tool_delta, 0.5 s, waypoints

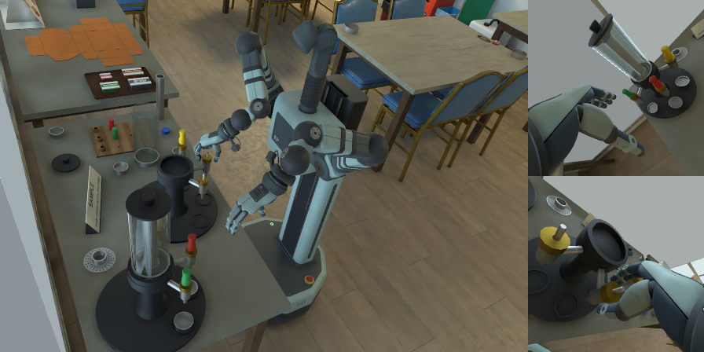R -45 979 1152, 0 100 1, -100 0 7, 43, tips 12 12 105, 20 68 105, 6 67 106, -8 35 51. L 81 799 723, 0 100 1, 85 0 53, 81, tips 13 10 103, 18 -89 104, 3 -89 105, -11 -90 102. Base. Camera 1939, 10 66 74, 99 -16 0

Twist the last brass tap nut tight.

R499501499500500407501t500499500i500499500m500499499r500499504 L501500500500500500500 B500500500
